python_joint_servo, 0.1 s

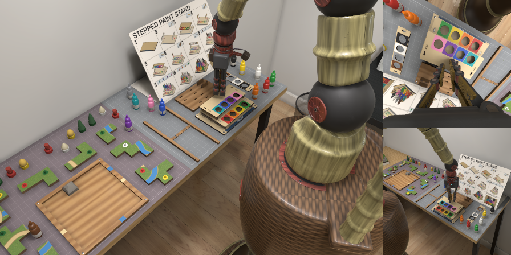R joints 56 21 42 91 0 26 -52, 325 -428 888, 0 0 -100, 5 100 0, 14. Torso joints 317. Base. Camera 229 581 1722, 14 -68 -72, -98 -20 0
arm.servo_j([0.969, 0.366, 0.736, 1.586, -0.002, 0.452, -0.913])
arm.gripper.move(0.014)
torso.move(0.317)
base.move(0.000, 0.000, 0.000)

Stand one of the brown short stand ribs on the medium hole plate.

arm.servo_j([0.967, 0.408, 0.715, 1.534, 0.002, 0.483, -0.567])
